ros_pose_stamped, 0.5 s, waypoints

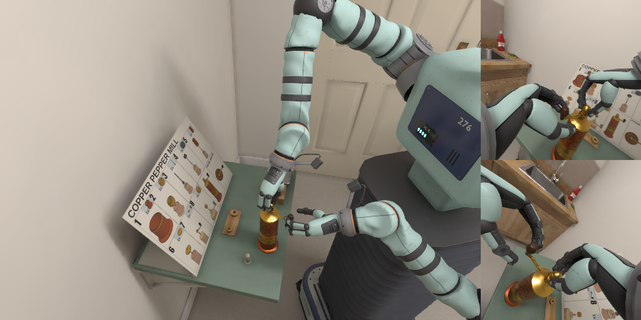R 445 -44 1058, 0 1 -100, 80 60 1, 11, tips 12 28 104, 20 51 105, 6 51 105. L 396 8 1061, 44 -77 -47, -87 -50 0, 33, tips 13 -17 105, 20 -62 106, 5 -62 105. Base. Camera 595 397 1686, -12 -70 -70, -98 20 -3
right_pose: {position: {x: 0.4452, y: -0.0440, z: 1.0575}, orientation: {x: -0.449, y: -0.894, z: -0.005, w: 0.003}}
right_gripper: {position: 0.0106}
right_thumb: {thumb_x: 0.0125, thumb_y: 0.0278, thumb_z: 0.1044}
right_index: {index_x: 0.0201, index_y: 0.0505, index_z: 0.1050}
right_middle: {middle_x: 0.0055, middle_y: 0.0514, middle_z: 0.1055}
left_pose: {position: {x: 0.3958, y: 0.0078, z: 1.0609}, orientation: {x: 0.741, y: -0.429, z: 0.446, w: 0.259}}
left_gripper: {position: 0.0327}
left_thumb: {thumb_x: 0.0127, thumb_y: -0.0168, thumb_z: 0.1046}
left_index: {index_x: 0.0199, index_y: -0.0622, index_z: 0.1058}
left_middle: {middle_x: 0.0052, middle_y: -0.0621, middle_z: 0.1053}
base: {forward: 0.0000, left: 0.0000, turn_left: 0.000}

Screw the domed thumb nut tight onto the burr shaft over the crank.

right_pose: {position: {x: 0.4452, y: -0.0432, z: 1.0578}, orientation: {x: -0.818, y: -0.575, z: -0.001, w: -0.001}}
right_gripper: {position: 0.0000}
right_thumb: {thumb_x: 0.0143, thumb_y: 0.0415, thumb_z: 0.1001}
right_index: {index_x: 0.0195, index_y: 0.0450, index_z: 0.1031}
right_middle: {middle_x: 0.0049, middle_y: 0.0439, middle_z: 0.1026}
left_pose: {position: {x: 0.3961, y: 0.0079, z: 1.0608}, orientation: {x: 0.742, y: -0.429, z: 0.446, w: 0.259}}
left_gripper: {position: 0.0323}
left_thumb: {thumb_x: 0.0128, thumb_y: -0.0169, thumb_z: 0.1046}
left_index: {index_x: 0.0199, index_y: -0.0612, index_z: 0.1048}
left_middle: {middle_x: 0.0052, middle_y: -0.0620, middle_z: 0.1053}
base: {forward: -0.0001, left: 0.0000, turn_left: 0.000}
